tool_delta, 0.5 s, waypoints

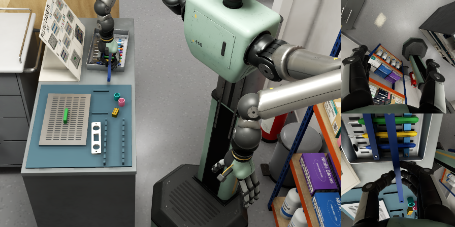R -199 1419 1636, 4 100 0, 100 -4 2, 8, tips 0 -14 144, 23 11 147, 0 12 147, -23 12 146. L 264 1136 780, 0 100 0, -68 0 74, 126, tips 0 76 145, 23 -74 147, 0 -74 147, -23 -74 147. Base. Camera 1487, 5 73 68, 100 -6 0

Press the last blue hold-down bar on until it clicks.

R616525496497500503492t500522489i500489495m500486494r500488495 L501500501 B500500500
